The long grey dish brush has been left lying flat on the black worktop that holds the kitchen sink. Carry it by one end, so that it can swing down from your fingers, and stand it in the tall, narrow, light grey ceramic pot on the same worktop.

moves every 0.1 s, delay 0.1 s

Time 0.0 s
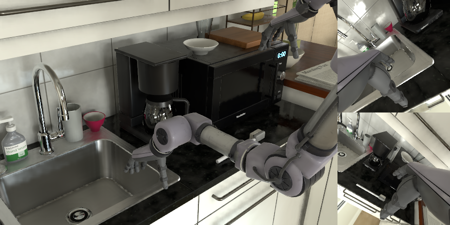C526 R586581529500600500434500575096t515488623i526605624m505606625r484606622l460602603e653595501 L489662479500600500566500425096t515512623i526395624m505394625r484394622l460398603e564606406

hold
B501498506
B505493521
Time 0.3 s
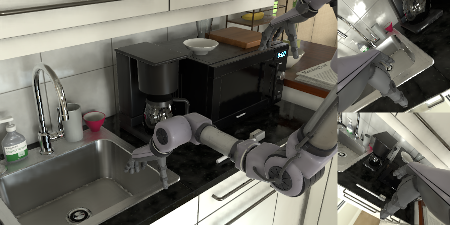C526 R586581529500600500434500575096t515488623i526605624m505606625r484606622l460602603e653595501 L489662478500600500566500425096t515512623i526395624m505394625r484394622l460398603e564606406

B510487539
B515481554
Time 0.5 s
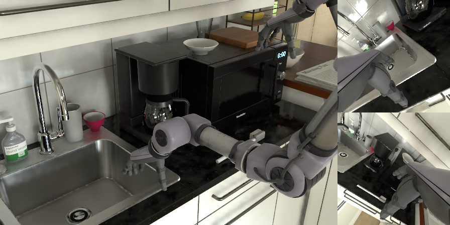C526 R582581529500600500431500573096t515488623i526605624m505606625r484606622l460602603e651595503 L487662475500600500569500427096t515512623i526395624m505394625r484394622l460398603e564606406

B516479560
B515480557
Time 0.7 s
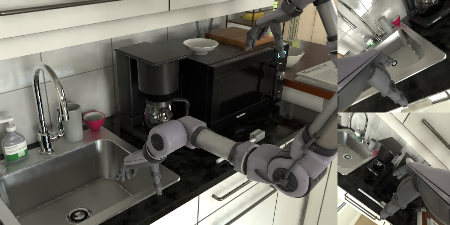C526 R573581530500600500426500567096t515488623i526605624m505606625r484606622l460602603e645595509 L482662469500600500574500433096t515512623i526395624m505394625r484394622l460398603e565606406

B512485545
B507491526
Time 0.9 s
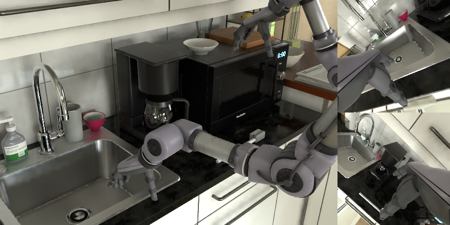C526 R564581531500600500421500561096t515488623i526605624m505606625r484606622l460602603e637595515 L479662462500600500579500439096t515512623i526395624m505394625r484394622l460398603e566606406

hold
hold
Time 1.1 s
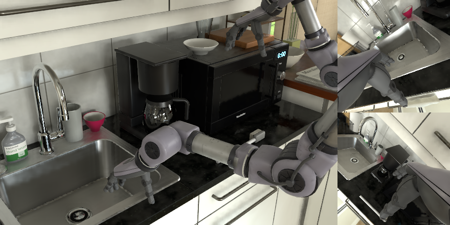C526 R561581531500600500419500558096t515488623i526605624m505606625r484606622l460602603e632595519 L477662460500600500581500442096t515512623i526395624m505394625r484394622l460398603e567606406

hold
hold
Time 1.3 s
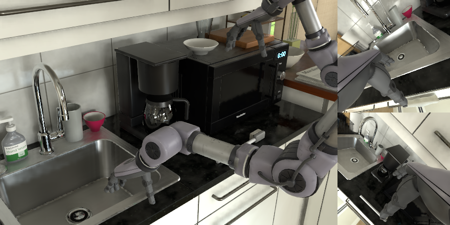C526 R561581531500600500419500558096t515488623i526605624m505606625r484606622l460602603e632595519 L478662460500600500581500442096t515512623i526395624m505394625r484394622l460398603e567606406

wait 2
Rm500499500
Rm500485500r501492501l500499501
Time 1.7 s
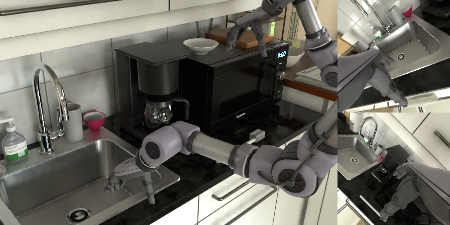C526 R561581531500600500419500559096t515488623i526605624m505606625r484606622l460602603e633595519 L478662460500600500581500442096t515512623i526395624m505394625r484394622l460398603e567606406

Rm500453485r503462496l504480506
Rm500446465r505438470l511449497
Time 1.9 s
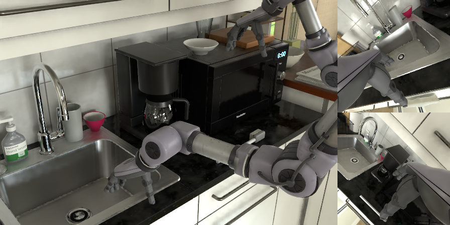C526 R561581531500600500419500559092t515488623i526605624m505583623r485591623l462596606e633595519 L478662460500600500581500442096t515512623i526395624m505394625r484394622l460398603e567606406

Ri500499500m500461454r504449450l512440470
Rm500484466r501476456l507462452
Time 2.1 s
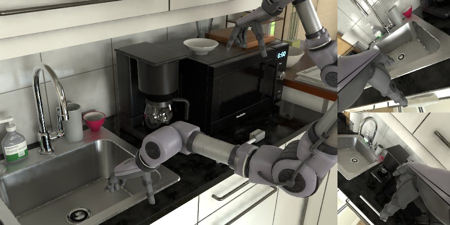C526 R561581531500600500419500559076t515488623i526605624m505552599r489551604l469561606e633595519 L478662460500600500581500442096t515512623i526395624m505394625r484394622l460398603e567606406

Rl502488465
Ri500501500r500499493l500500486
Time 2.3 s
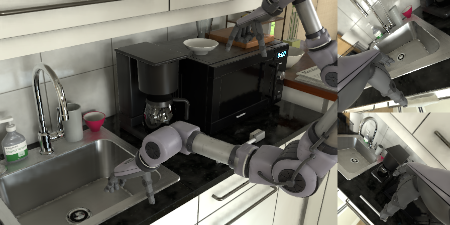C526 R561581531500600500419500559071t515488623i526604625m505544577r489540573l473536568e633595519 L478662460500600500581500442096t515512623i526395624m505394625r484394622l460398603e567606406

Rr500500495l500500495
R499504503t500503501i499492501m500500499r500501496l500501497
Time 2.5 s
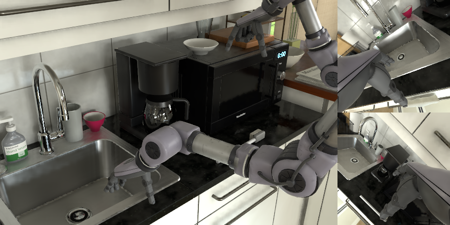C526 R561581531500600500419500559072t515488623i526605624m505544575r489539570l473537562e633595519 L478662460500600500581500442096t515512623i526395624m505394625r484394622l460398603e567606406

R499512507499501500500t500507501i499488501l500501498
R499522512498502500500t500509501i499489500
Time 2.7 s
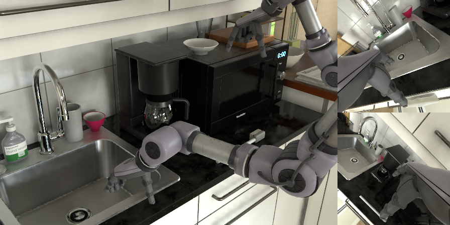C526 R561582531500600500419500559067t515489624i525599626m505544574r489540567l473537560e633595519 L478662460500600500581500442096t515512623i526395624m505394625r484394622l460398603e567606406

R499530516497503500500t500510500i499491500
R499537520497504500500t500510500i499491500
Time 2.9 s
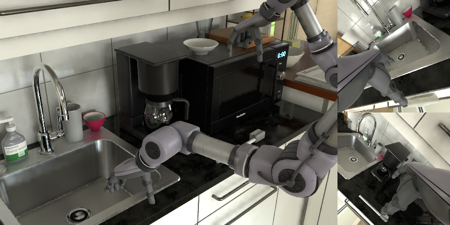C526 R561587534500600498420501560057t515496624i525592625m505544574r489540566l473538560e636596519 L478662460500600500581500442096t515512623i526395624m505394625r484394622l460398603e567606406

R502543523497505501500t500510500i500494500
R505546523497506501500t500511500i500495500
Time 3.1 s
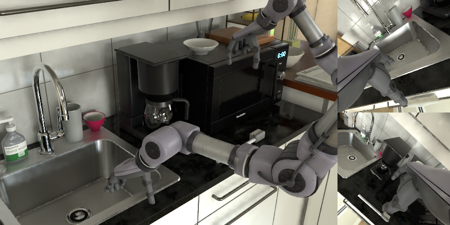C526 R561595538500600496422502562047t515503624i524586626m505544574r489540566l473538560e641597518 L478662460500600500581500442096t515512623i526395624m505394625r484394622l460398603e567606406

R508549524496506501500t500505500i500495500
R510549523497506502500t500504500
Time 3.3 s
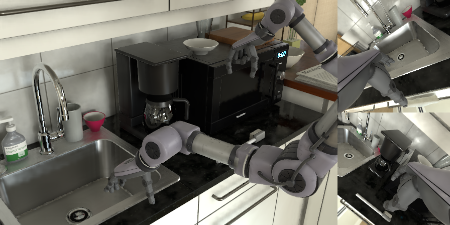C526 R562605543499600493425504566040t515509624i524584626m505544574r489540566l473538560e648598518 L478662460500600500581500442096t515512623i526395624m505394625r484394622l460398603e567606406

R514547523497507502500t500502500i500497500
R517547522497507502500t500510499i499491499m500500498r500500498l500500498
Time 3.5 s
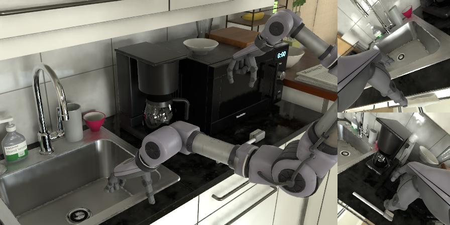C526 R564615548498600491427505569037t515510624i524581626m505544574r489540566l473538560e654598518 L478662460500600500581500442096t515512623i526395624m505394625r484394622l460398603e567606406

R519547522498507502500t500501500i500499500m500500501r500500499l500500499
R522546521499507503500i500502500m500500501r500500501l500500501
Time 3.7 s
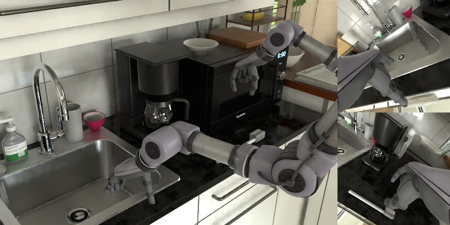C526 R569627554496599489432506573029t515516624i523576625m505544573r489540565l473538558e663598517 L478662460500600500581500442096t515512623i526395624m505394625r484394622l460398603e567606406

R524544521499508503500m500500501r500500501l500500501
R526542521499508502500t500499500i500502500
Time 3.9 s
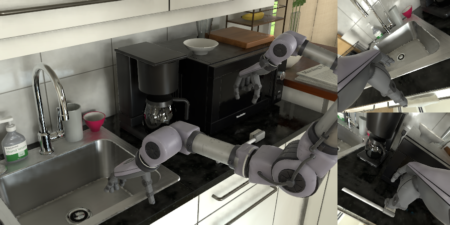C526 R573634557494599488434505575034t515513624i523579625m505544575r489540566l473538559e666598517 L478662460500600500581500442096t515512623i526395624m505394625r484394622l460398603e567606406

R526537519500507502500
R525533516500507502500
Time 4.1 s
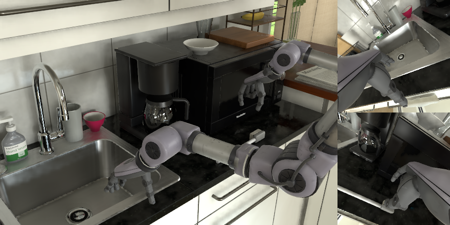C526 R578643561492599487439505579035t515512624i523580625m505544574r489540566l473538560e671597517 L478662460500600500581500442096t515512623i526395624m505394625r484394622l460398603e567606406

R524528514500506502500
R520522512501505502500
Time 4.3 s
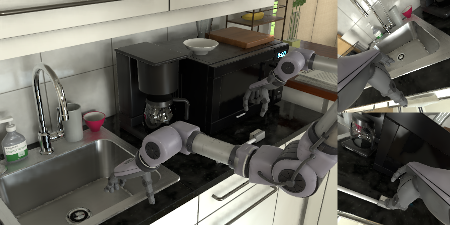C526 R583649564490599488442504582034t515513624i524580625m505544574r489540566l473538560e675596516 L478662460500600500581500442096t515512623i526395624m505394625r484394622l460398603e567606406

R518518510501504501500
R513512507
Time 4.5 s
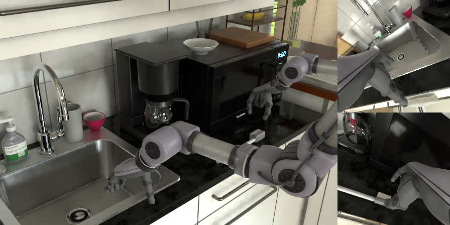C526 R587654566489599489445503583034t515513624i524580625m505544574r489540566l473538560e678595516 L478662460500600500581500442096t515512623i526395624m505394625r484394622l460398603e567606406

R506505503500501501500
R501501501
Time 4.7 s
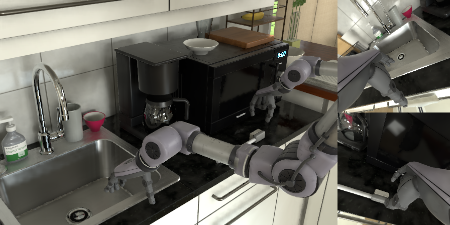C526 R590656568488599489446503584034t515513624i524580625m505544574r489540566l473538560e680594516 L478662460500600500581500442096t515512623i526395624m505394625r484394622l460398603e567606406

hold
hold
